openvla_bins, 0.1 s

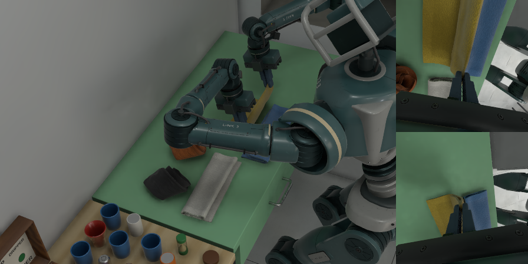R 231 -161 2029, 28 76 59, 84 10 -53, 4. L 137 -20 1893, 28 77 58, 84 9 -53, 4. Base. Camera 2174, -8 -72 -68

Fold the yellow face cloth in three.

128 128 128 127 128 128 0 128 128 128 128 128 128 0 128 128 128
